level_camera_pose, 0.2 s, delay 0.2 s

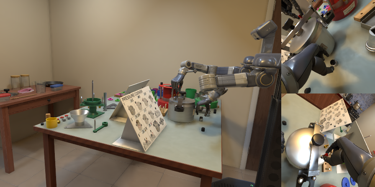R 303 294 1476, 0 100 0, -68 0 -73, 3, tips 16 33 124, 16 58 126, 7 44 66, -10 42 59, -21 41 53. L 476 436 1381, 0 100 0, 88 0 -48, 26, tips 15 -19 124, 15 -75 126, 7 -44 75, -10 -41 66, -21 -39 60. Base. Camera 493, 1 21 98, 100 -4 0
R576573619500600500432500427003t500500500i500500500m500500500r500500500l500500500 L619609595500600500588500452026t500500500i500500500m500500500r500500500l500500500 B500500500

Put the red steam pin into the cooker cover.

R576576619496600499432496427000t501506499i501494498m500500499l500500499
